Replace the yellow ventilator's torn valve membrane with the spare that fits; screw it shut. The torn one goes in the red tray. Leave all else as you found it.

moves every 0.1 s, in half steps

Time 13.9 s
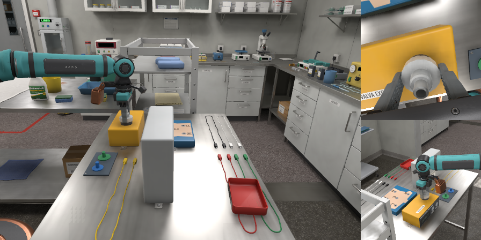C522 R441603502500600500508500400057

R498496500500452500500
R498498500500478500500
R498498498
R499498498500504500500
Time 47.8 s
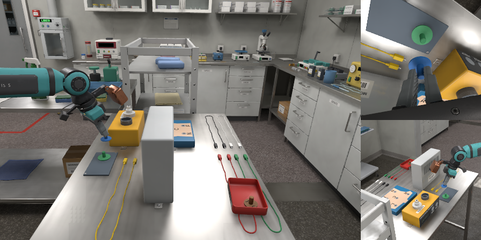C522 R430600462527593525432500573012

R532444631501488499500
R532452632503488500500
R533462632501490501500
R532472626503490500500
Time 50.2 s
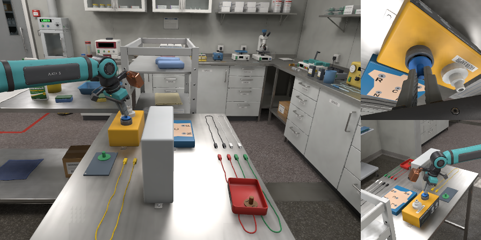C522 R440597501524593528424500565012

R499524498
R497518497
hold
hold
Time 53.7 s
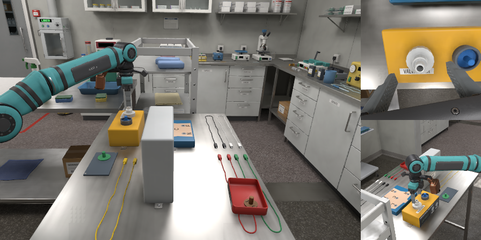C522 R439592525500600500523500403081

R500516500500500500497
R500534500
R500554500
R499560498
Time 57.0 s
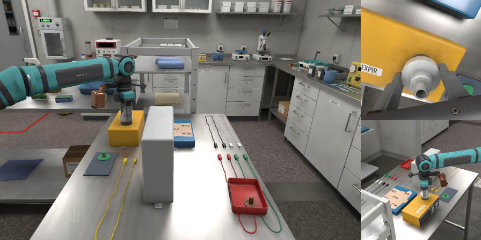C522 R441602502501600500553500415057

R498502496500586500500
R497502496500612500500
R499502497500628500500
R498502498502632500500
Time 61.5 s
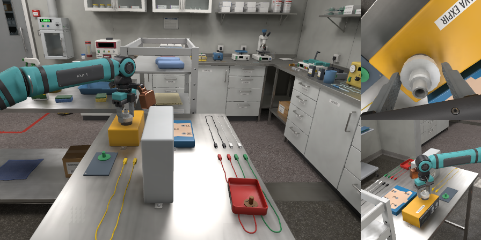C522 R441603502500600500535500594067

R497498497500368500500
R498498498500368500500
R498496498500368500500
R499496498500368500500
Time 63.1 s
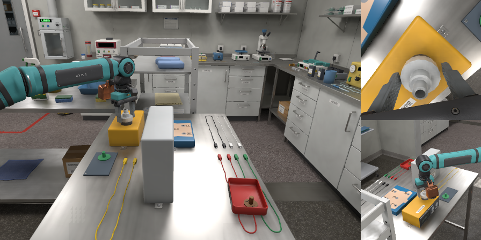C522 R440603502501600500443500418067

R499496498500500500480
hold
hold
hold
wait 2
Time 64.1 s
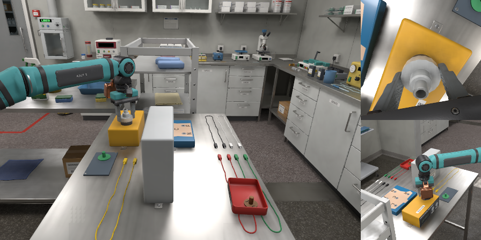C522 R440603502500600500417500444056

R498496499501626498500
R499496497501632498500
R499496497502632501500
R498496498502632500500
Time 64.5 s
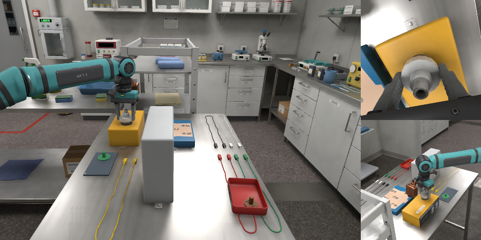C522 R440603502500600500402500522057

R500496498502632498500
R499496498502632499500
R499496498502632499500
R499496499501632499500
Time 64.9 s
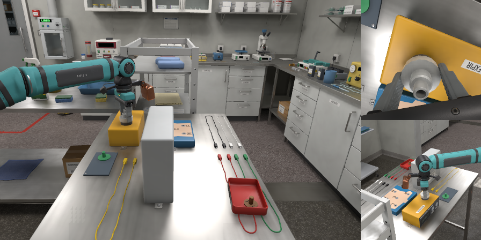C522 R440603502500600500451500587056

R500496497500632500500
R499496497500632500500
R498496498500632498500
R500496498500632498500
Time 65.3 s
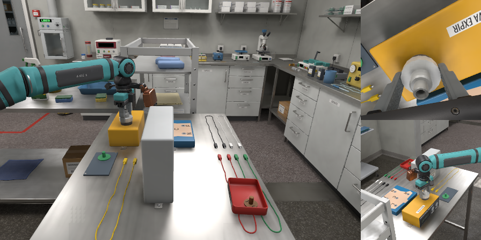C522 R440603502500600500532500595056

R499496496500632500500
R498496496500632500500
R499496496500632500500
R500496497501632499500
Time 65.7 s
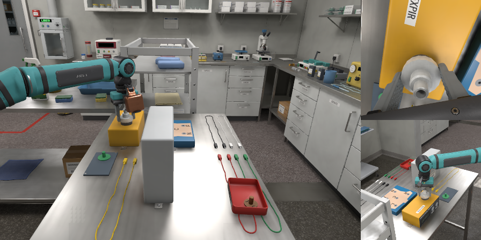C522 R440603502500600500591500540056

R499496497501632498500
R499496497501628498500
R498496496500610498500
R500496496500584500500
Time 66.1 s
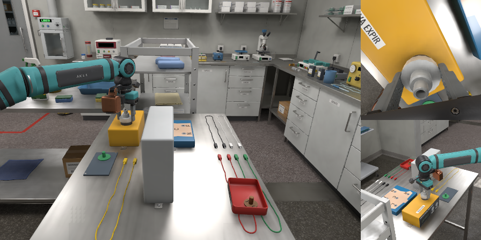C522 R440603502500600500594500467056

R499496496500548500500
R498496496499520498510
hold
hold
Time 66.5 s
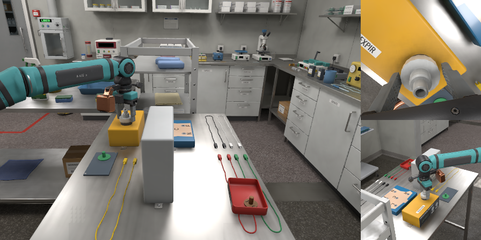C522 R440603501500600499588499453066

R499498498500500500500
R499498498500496500500
R499498498500478500500
R499496498500450500500
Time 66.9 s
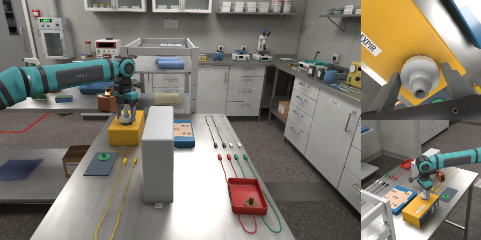C522 R441603502500600499592499460066

R497496499500416500500
R497496497500390500500
R497496497500374500500
R498496496500368500500
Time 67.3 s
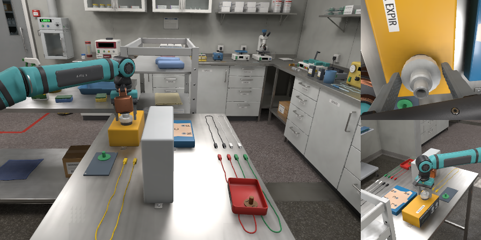C522 R440603501500600500596500527066

R498498498500368500500
R498498499500368500500
R498498499500368500500
R499496499500368500500
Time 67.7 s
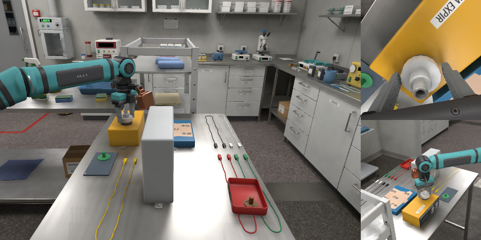C522 R440604502500600499544501590066

R498496497500368500500
R499496496502368499500
R497496496502368500500
R498496498500368500500
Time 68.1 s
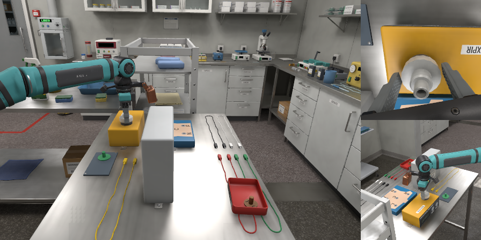C522 R440603501500600500463500593066

R499496498500368500500
R498498499500368500500
R500496497500368500500
R498496497500368500500
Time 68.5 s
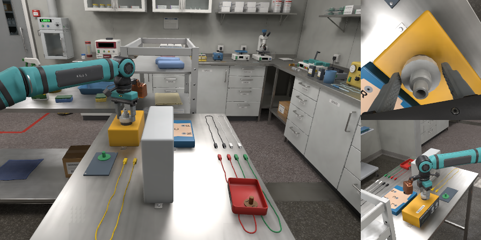C522 R440603502501600500406501535066

R499496498500368500500
R500498498500370500500
R500498498500370502500
R498498498500372502500
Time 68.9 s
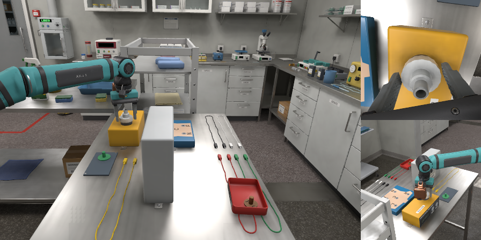C522 R441604502500600500411500455066

R497496497499390502500
R497496498500416500500
R497496497500452500500
hold
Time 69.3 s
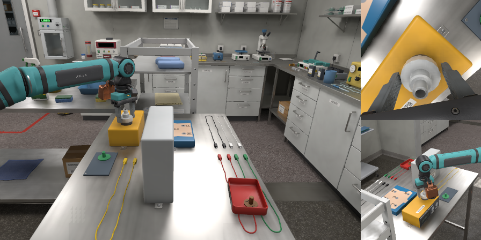C522 R440603502500600500442500418066

hold
R499496498500500500481
hold
hold
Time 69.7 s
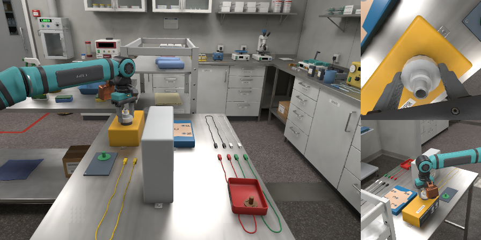C522 R440603502500600500443500418057

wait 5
R498496497
hold
hold
R498496497500524500500
R498496497500550500500
R498496497500586500500
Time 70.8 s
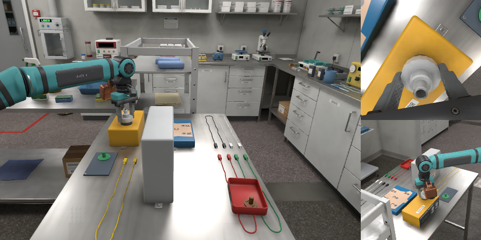C522 R440603502500600500433500426057

R497496497500610500500
R497496497501628498500
R497496496501632498500
R497496497500632500500
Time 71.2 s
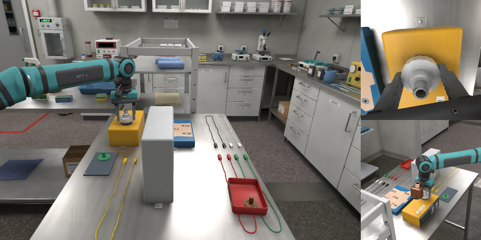C522 R440604502500600500400500491057

R498496498500632500500
R498496496500632498500
R497496497502632499500
R498496497502632499500
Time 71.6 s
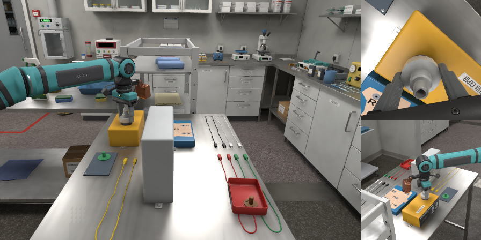C522 R440604502500600500426500568057

R497496497500632500500
R498496496500632500500
R497496497500632500500
R498496498500632500500
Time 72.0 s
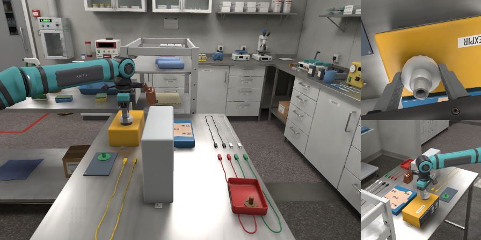C522 R440604502500600500501500600057

R498496498500632500500
R497496497500632500500
R498496496500632500500
R498496497502632499500
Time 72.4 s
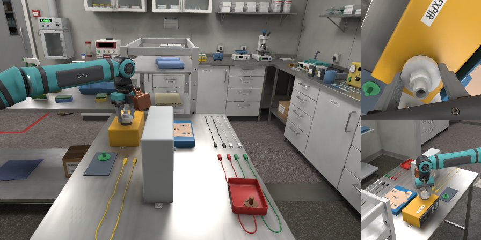C522 R440604502500600500575500567057

R497496497501632499500
R498496496501632498500
R497496497501628498500
R498496496500610498500
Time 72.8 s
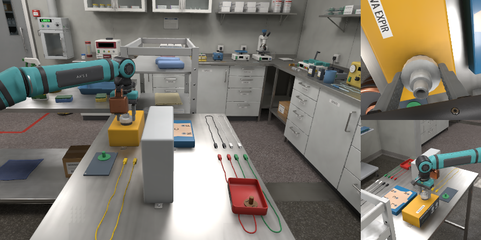C522 R440604502500600500600500490057

R498496496500584500500
R497496497500548500500
R498496496499520498510
hold
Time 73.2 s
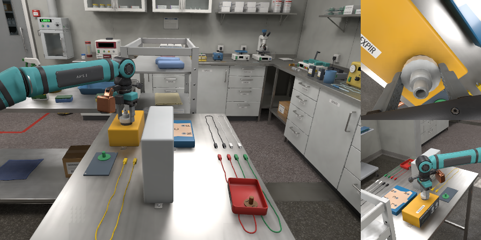C522 R440604502500600500588500453066

R498496496500500500500
hold
R499498498500496500500
R497498499500476500500
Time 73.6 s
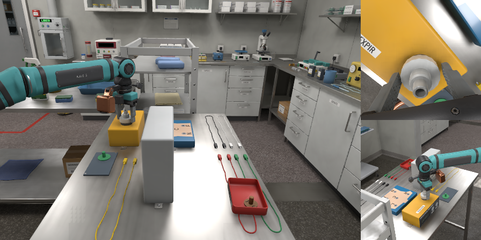C522 R440604501500600500589500454067

R497496499500452500500
R499496498500416500500
R499496498500390500500
R498498498500374500500
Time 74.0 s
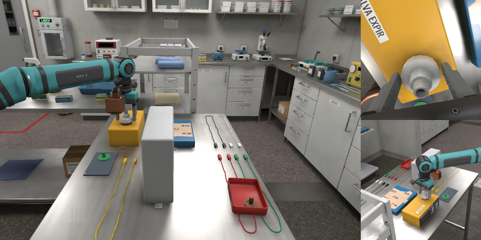C522 R440604502500600500600500497067

R498498498500370500500
R498496498500368498500
R499496497501368498500
R498496496500368500500
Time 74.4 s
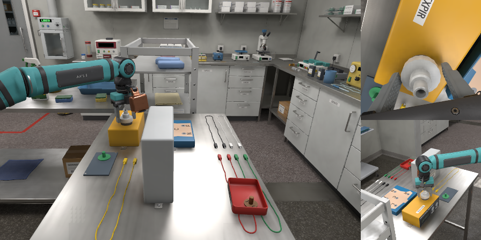C522 R440604502500600500570500572067

R497496497500368500500
R498496497500368500500
R497496499500368500500
R498496498500368500500
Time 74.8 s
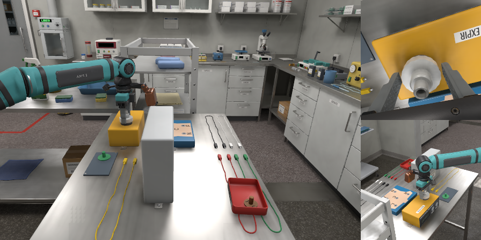C522 R440604502500600499494501600067

R498498498500368500500
R499498496502368501500
R499496497502368501500
R500496497500368500500
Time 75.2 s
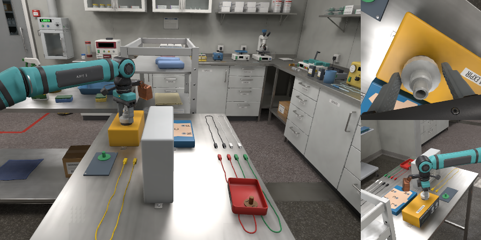C522 R440604501500600500422500562067

R499496498500368500500
R498498496500368500500
R499496496500368500500
R498496498500368500500
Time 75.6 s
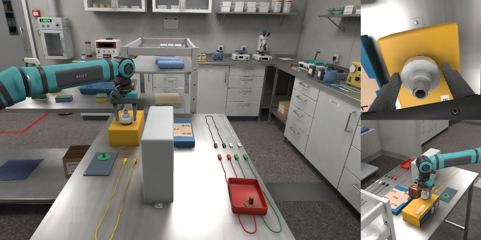C522 R440604501501600500401501484067

R498496498500368500500
R498498499499368502500
R499498497499372502500
R499496499499392501500
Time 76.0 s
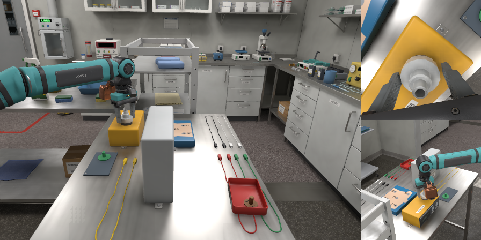C522 R440604502500600500445500416067

R498496497500418500500
R497496497500452500500
hold
hold
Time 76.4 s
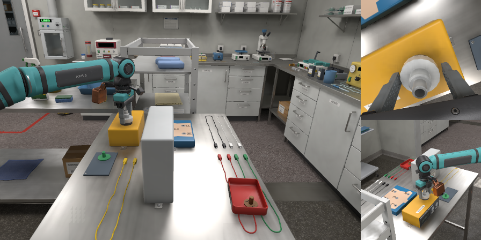C522 R440604501500600500481500402067

R500496498500500500481
hold
hold
hold
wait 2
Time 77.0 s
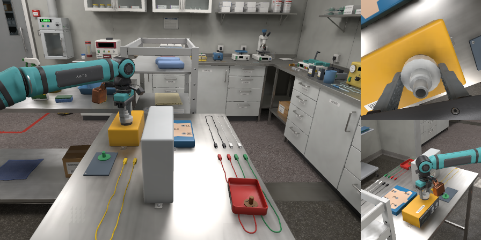C522 R440604502500600500481500402057

R499496496500524500500
R499496496500552500500
R499496496500586500500
R499496496500612500500
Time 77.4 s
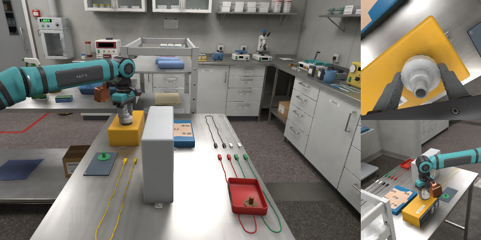C522 R440604502500600500456500410057

R498498496500628500500
R498498497502632499500
R498498496501632498500
R497498496501634498500
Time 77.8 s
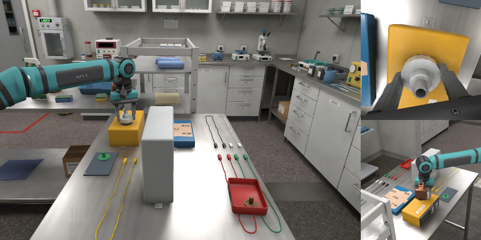C522 R440604502500600500405500470057

R497498495501634498500
R498498496500634498500
R498498496500634500500
R499498496502634499500
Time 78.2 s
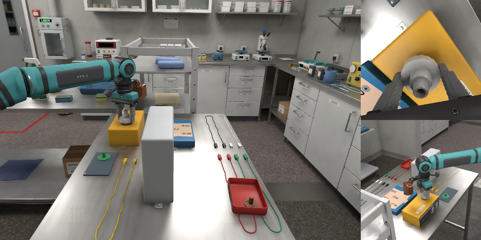C522 R440604502500600500414500551057

R497498495501634497500
R496498496501634499500
R496498495500634500500
R497498497500632500500
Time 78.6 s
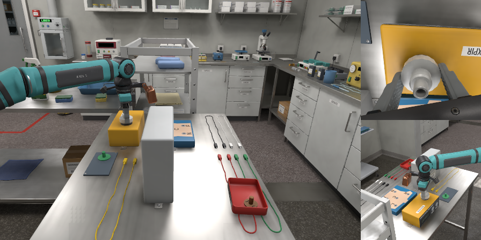C522 R441604502501600500480500598057

R496496497500622500500
R496496496500608500500
R495496497500594500500
R497496497500580500500
